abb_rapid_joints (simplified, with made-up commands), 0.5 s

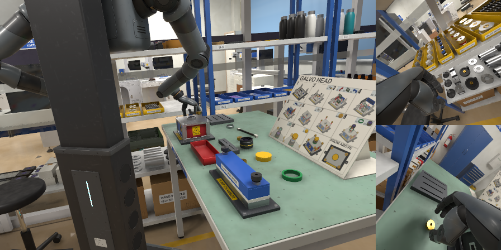R joints 43 19 -78 66 26 -92 140, 551 -129 49, -1 0 -100, 28 -96 0, 40, tips 16 18 123, 26 75 125, 6 75 125, -13 40 67. L joints -39 49 -24 121 -19 -59 96, 301 375 88, 0 -1 -100, -71 -70 1, 12, tips 16 -32 123, 25 -61 124, 6 -61 125, -13 -40 67. Torso joints 860. Base. Camera -687 -522 377, 91 31 -28, 30 -95 -8
T_ROB_R: MoveAbsJ [43.0,19.2,-77.6,66.1,26.4,-91.9,139.5], v10, fine, tool0;
T_ROB_R: g_MoveTo 39.9;
T_ROB_R: Set_thumb [16.4,18.5,123.1];
T_ROB_R: Set_index [26.1,74.8,124.7];
T_ROB_R: Set_middle [5.6,75.0,124.6];
T_ROB_R: Set_ring [-13.1,40.4,66.7];
T_ROB_L: MoveAbsJ [-39.4,49.5,-23.6,120.6,-18.8,-58.9,96.3], v10, fine, tool0;
T_ROB_L: g_MoveTo 12.4;
T_ROB_L: Set_thumb [16.4,-32.2,123.2];
T_ROB_L: Set_index [24.8,-61.1,124.1];
T_ROB_L: Set_middle [5.6,-61.0,124.5];
T_ROB_L: Set_ring [-13.1,-39.8,66.5];
Set_torso [860.2];
Set_base [0.0,0.0,0.0];

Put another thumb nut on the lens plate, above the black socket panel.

T_ROB_R: MoveAbsJ [42.7,14.6,-79.1,56.6,26.1,-86.5,139.4], v80, fine, tool0;
T_ROB_R: g_MoveTo 39.6;
T_ROB_R: Set_thumb [16.5,18.2,123.1];
T_ROB_R: Set_index [25.8,74.9,124.6];
T_ROB_R: Set_ring [-13.3,40.3,66.2];
T_ROB_L: Set_thumb [16.4,-32.3,123.2];
T_ROB_L: Set_index [24.6,-61.2,124.1];
T_ROB_L: Set_middle [5.6,-61.1,124.5];
T_ROB_L: Set_ring [-13.2,-39.8,66.6];
